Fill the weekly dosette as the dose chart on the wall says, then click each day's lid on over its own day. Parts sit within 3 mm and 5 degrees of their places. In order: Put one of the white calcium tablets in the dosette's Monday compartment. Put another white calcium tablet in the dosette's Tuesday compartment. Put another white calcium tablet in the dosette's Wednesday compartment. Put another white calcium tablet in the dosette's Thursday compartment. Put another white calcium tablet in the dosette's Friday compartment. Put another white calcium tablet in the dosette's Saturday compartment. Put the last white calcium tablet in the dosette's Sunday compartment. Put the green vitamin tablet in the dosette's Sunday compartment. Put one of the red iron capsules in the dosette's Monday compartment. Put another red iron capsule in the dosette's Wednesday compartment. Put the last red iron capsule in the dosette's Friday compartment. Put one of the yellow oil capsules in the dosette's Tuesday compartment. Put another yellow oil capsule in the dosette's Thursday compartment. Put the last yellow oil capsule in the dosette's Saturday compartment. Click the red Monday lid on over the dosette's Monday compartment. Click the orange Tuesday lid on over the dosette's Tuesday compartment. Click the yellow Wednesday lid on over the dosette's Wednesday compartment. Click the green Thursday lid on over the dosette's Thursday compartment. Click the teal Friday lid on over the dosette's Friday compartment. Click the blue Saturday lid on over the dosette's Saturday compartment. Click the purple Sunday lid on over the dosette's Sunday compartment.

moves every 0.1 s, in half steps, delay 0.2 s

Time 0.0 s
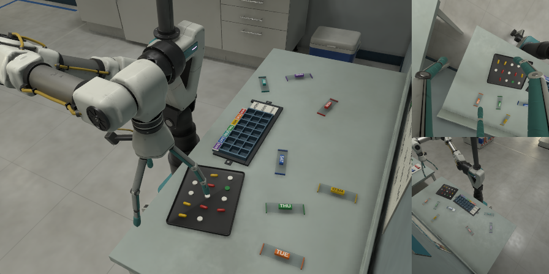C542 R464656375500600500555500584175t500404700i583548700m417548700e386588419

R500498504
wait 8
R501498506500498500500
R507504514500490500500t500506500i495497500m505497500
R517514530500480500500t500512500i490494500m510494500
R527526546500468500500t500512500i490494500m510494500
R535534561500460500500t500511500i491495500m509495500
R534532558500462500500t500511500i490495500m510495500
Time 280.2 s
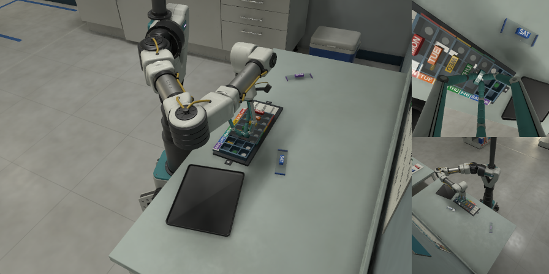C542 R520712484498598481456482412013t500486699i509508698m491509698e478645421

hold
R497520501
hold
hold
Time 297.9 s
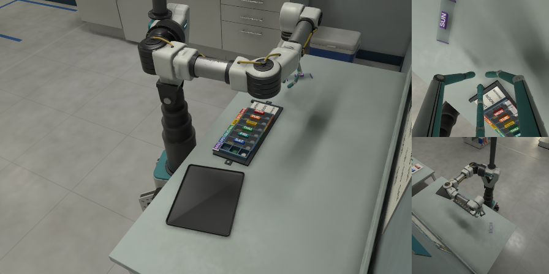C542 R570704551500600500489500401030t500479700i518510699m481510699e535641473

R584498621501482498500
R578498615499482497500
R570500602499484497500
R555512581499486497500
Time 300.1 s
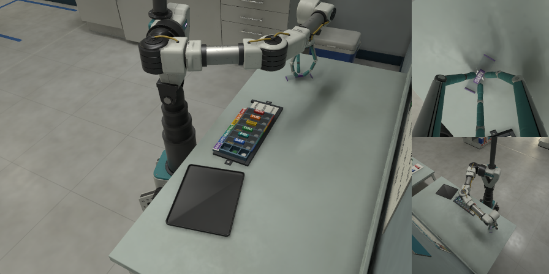C542 R591716582500600500508500400023t500482699i515509699m484509699e543645507

Rm498501501
Rt500503500i499499501m501499501
R498498503t500506500i496497500m504498500
Ri495497500m504497500
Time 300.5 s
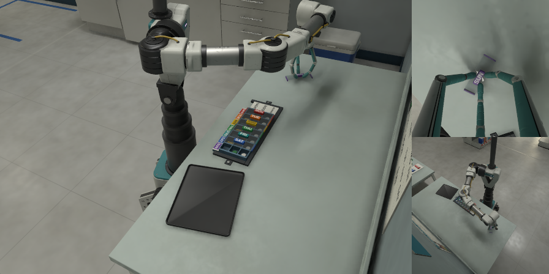C542 R591718582500600500507500400024t500481700i516509700m484509699e543646507

Rt500500499i495497500m505497500
Rt500499499i499499499
Rm506496499
Rm505496500
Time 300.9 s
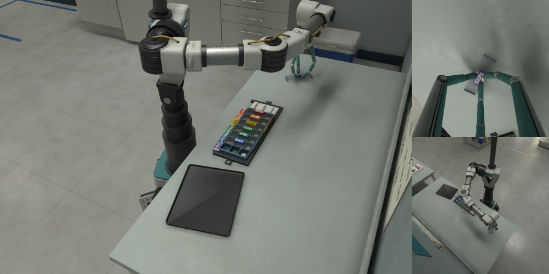C542 R591718582500600500507500400018t500483700i513508700m488508700e543646507

Rt500501500m505496500
Rm505496499
Rm507495499
hold
Rt500506498i496498499m506496497
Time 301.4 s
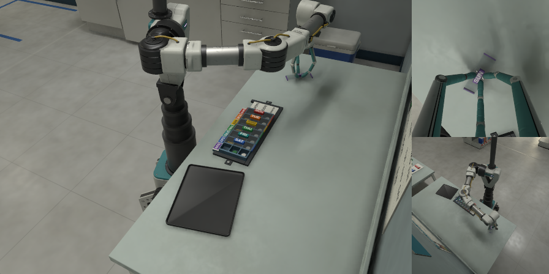C542 R591718582500600500507500400016t500481700i513507699m492506700e543646507

R499498502t500507498i495497499
R499490502m504496497
R497476498t500505499m505495498
R486460484500502500500
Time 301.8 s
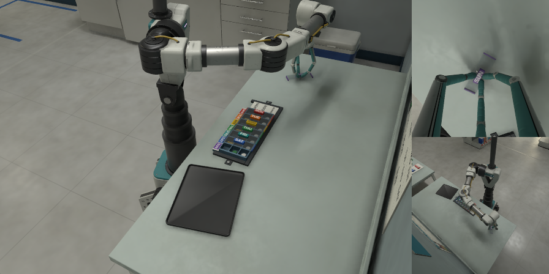C542 R591718582500600500507500400012t500483700i510506699m495506700e543646507

R472448463500506500500
R453438436500510500500
R437432414500512500500i499499499m503494498
R426434400500514500500
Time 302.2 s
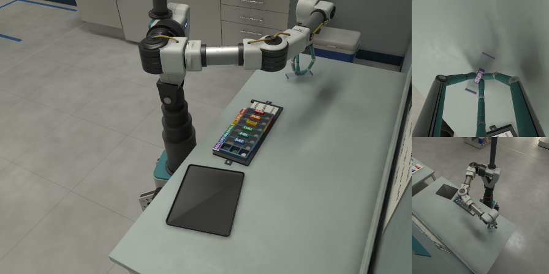C542 R588711578500600500505500400011t500482700i509506699m495506700e543643501

R421444394499516502500
R422462392499516502500
R420478391499516502500
R422490392499516502500m502493498
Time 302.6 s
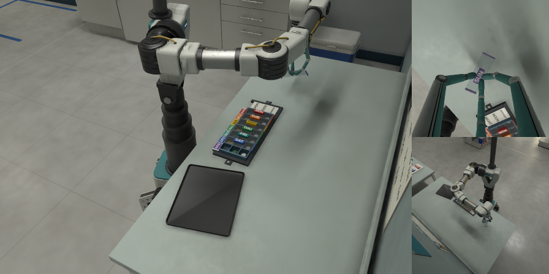C542 R578703564501600500498500400011t500482700i509506698m495506700e540640487

R420496391499516502500
R422498392499516502500
R422498392499516502500
R422498392499516502500
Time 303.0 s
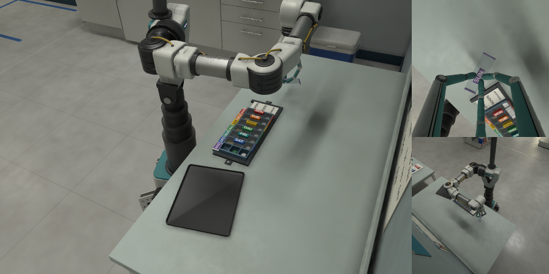C542 R566701547501600500490500401011t500482700i509506698m495505700e532639468

R421498394499516502500
R421498394499516502500i500499500
R421498394499516502500
R420498391499516502500
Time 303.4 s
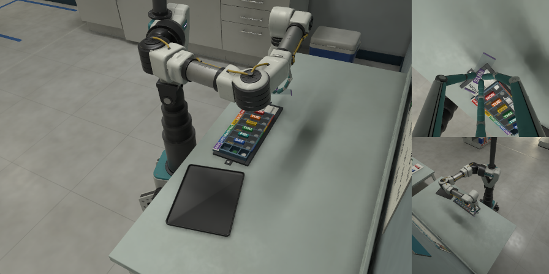C542 R554701530501600500481500402011t500482700i509506698m494505700e521641451

R420498391499516502500e384500406
R420496391499516502500
R421496394499516502500
R421498394499514502500
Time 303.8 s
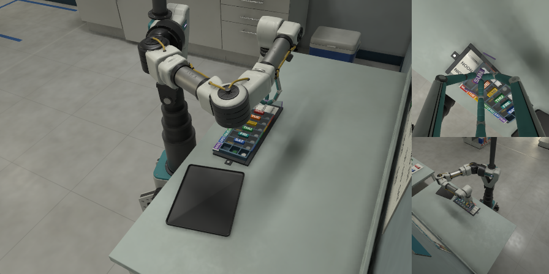C542 R542701513501600500473500404012t500482700i509506698m494505700e506642436

R421498394499514502500
R422498392499516502500
R422496392499516502500t500506498i501499500
R422496392499516502500
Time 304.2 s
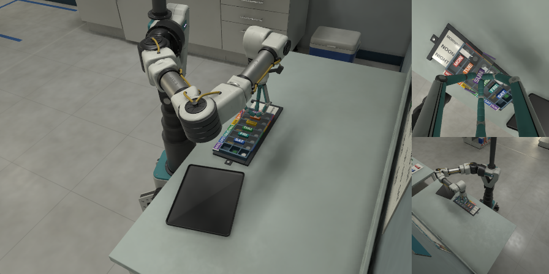C542 R530701496500600500465500406012t500482700i509506698m495505700e485642424

R422496395497516501500
R427498403497516501500
R435498413497514501500
R449502431500512500500
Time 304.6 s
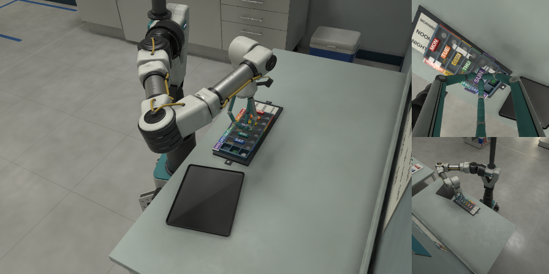C542 R518701479500600500457500410012t500482700i510506698m495505700e461642417

R462506452500508500500
R477512473
R489516488
R495514497499502502500
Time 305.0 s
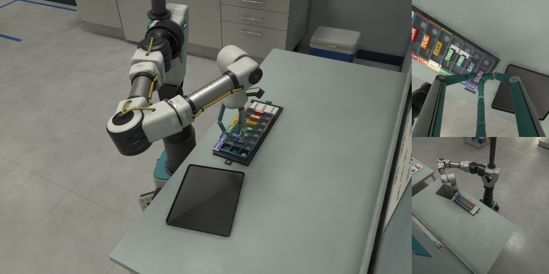C542 R510702467500600500452500413012t500482700i510506698m495505700e439642416

hold
hold
hold
hold
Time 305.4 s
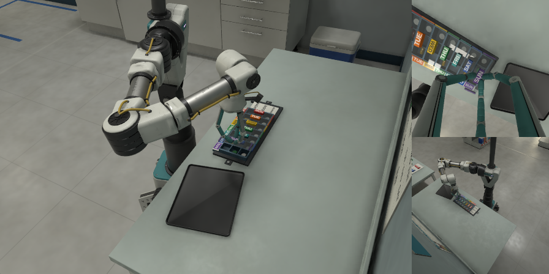C542 R509704467500600500451500413012t500482700i510506698m495505700e438642416

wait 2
R494512506500504493500
R489526510499508487500
R487536509497508486500
R490536508496504488500
R495530504497502493500
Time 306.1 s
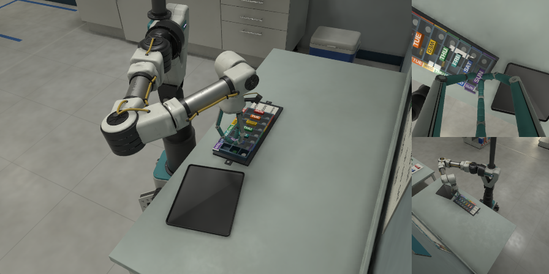C542 R509706467502600500449501414012t500482700i510506698m495505700e436642416

R498522503
R499512502
R501506503
R504502500
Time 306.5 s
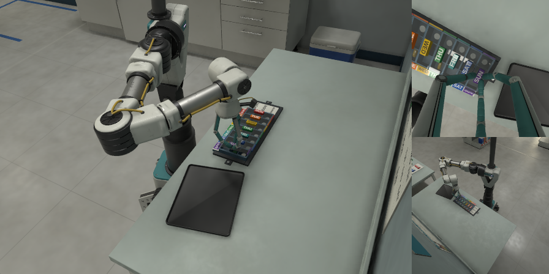C542 R508711467507600498448502415012t500482700i510506698m495505700e432643417

R506500499502500501500
R506502499504500505500
R504504500506500509500
R504508500505500510500
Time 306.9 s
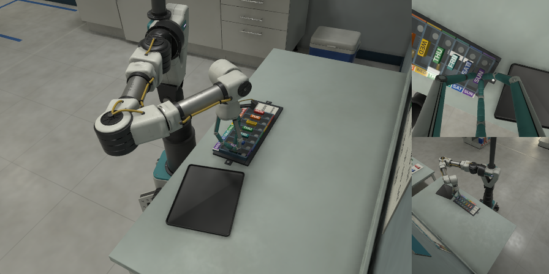C542 R509712467506600498448502415012t500482699i510506698m494505700e433643417

R502510501
R501514503501500506500
R499516502
R499520502
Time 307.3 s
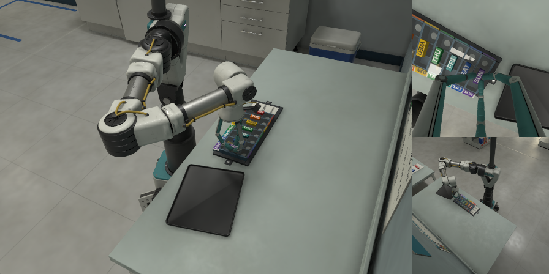C542 R509713467502600501448502415012t500482699i510506698m494505699e435643416

R499522502
R499522502t500504500i498498500m504495499
hold
hold
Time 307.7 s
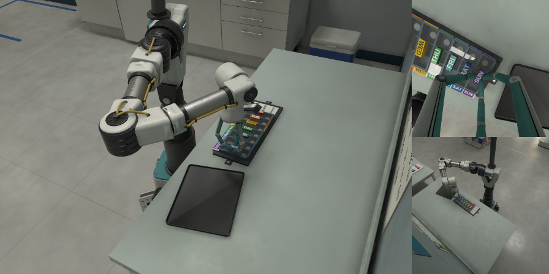C542 R509714467501600501448502415012t500483699i510506698m495506698e435643416

R500508500t500503500i499498500m503496500
R500498500t500501500i500499500m501498500
R500494500t500499500i501500500m499500500
R499490502t500498500i502501500m499501500
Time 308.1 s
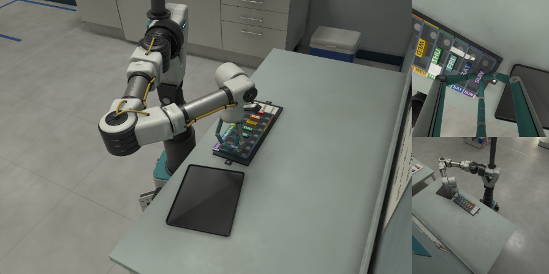C542 R509714467501600501448502415012t500484699i510507698m495507698e435643416

R499480502t500498500m498501500
R498466503t500498500i503502500m498501500
R498442503t500497500i504502500m496502500
R498422503t500498500m494503500
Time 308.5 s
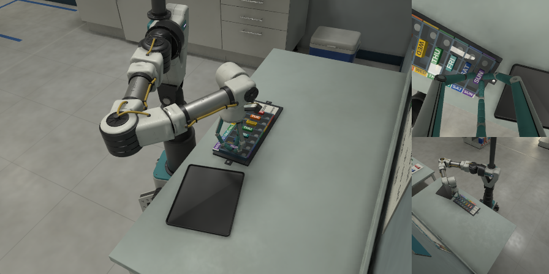C542 R509713467501600501447501415016t500481699i511507698m493508699e436643416

R498406503t500493500i508504501m488505501
R498398503t500488500i512506501m484507501
R498396503t500491500
R498400503t500497500i506503500m493503500
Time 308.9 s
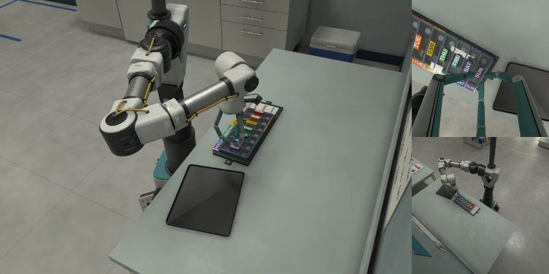C542 R509703467501600501447501415027t500477699i516510699m486511699e437642416

R498424503
Ri501501500
hold
hold
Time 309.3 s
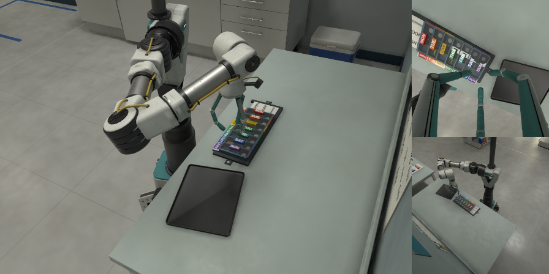C542 R509688467501600501447502415049t500468699i526515699m473516700e440641416

hold
hold
hold
hold
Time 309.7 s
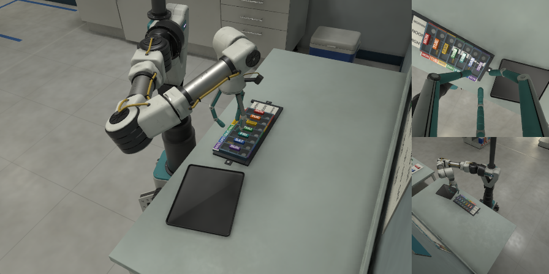C542 R509686467501600501448501415050t500469699i527516699m473516700e441640416

R498498503
hold
hold
hold
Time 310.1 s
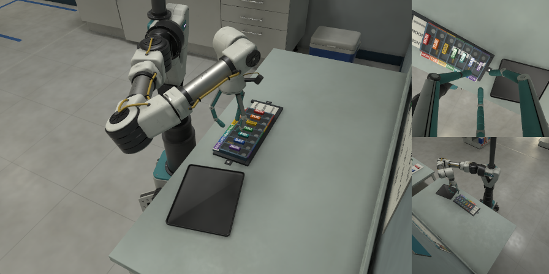C542 R509686467501600501448501415050t500469699i527516699m473516700e441640416

hold
hold
hold
hold
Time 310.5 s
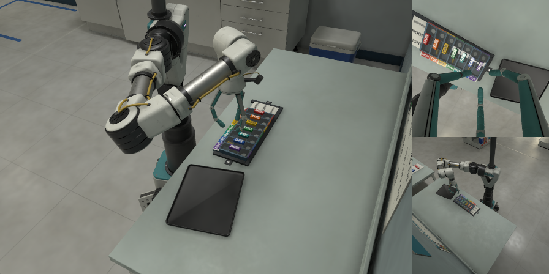C542 R509686467501600501448501415050t500469699i527516699m473516700e441640416

done
